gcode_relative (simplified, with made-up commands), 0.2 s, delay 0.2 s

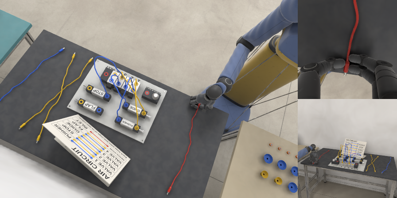R 471 -318 2, -1 0 -100, 27 -96 0, 8, tips 0 -17 159, 15 13 160, -15 14 160. Base. Camera 1055 -474 1251, -32 -10 -94, -56 82 10

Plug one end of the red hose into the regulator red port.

G91 G1 X0.0 Y0.0 Z0.0 A0.0 B0.0 C0.0 S7.7
M100 (index) 0.0 -2.6 0.0
